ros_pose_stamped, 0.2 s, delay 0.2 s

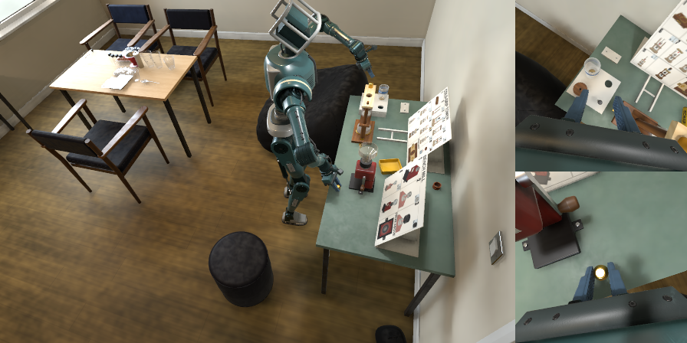R 279 -383 782, 45 -16 -88, -33 -94 0, 24. L 489 301 1023, 50 8 -86, 16 -99 1, 45. Base. Camera 149 -1460 2224, -17 63 -76, 99 11 -13
right_pose: {position: {x: 0.2791, y: -0.3829, z: 0.7823}, orientation: {x: 0.955, y: -0.165, z: 0.244, w: 0.042}}
right_gripper: {position: 0.0245}
left_pose: {position: {x: 0.4894, y: 0.3006, z: 1.0229}, orientation: {x: -0.962, y: -0.080, z: -0.260, w: 0.018}}
left_gripper: {position: 0.0455}
base: {forward: 0.0000, left: 0.0000, turn_left: 0.000}

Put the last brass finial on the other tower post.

right_pose: {position: {x: 0.2872, y: -0.3615, z: 0.7956}, orientation: {x: 0.958, y: -0.148, z: 0.245, w: 0.038}}
right_gripper: {position: 0.0002}
left_pose: {position: {x: 0.4895, y: 0.3006, z: 1.0229}, orientation: {x: -0.962, y: -0.080, z: -0.260, w: 0.018}}
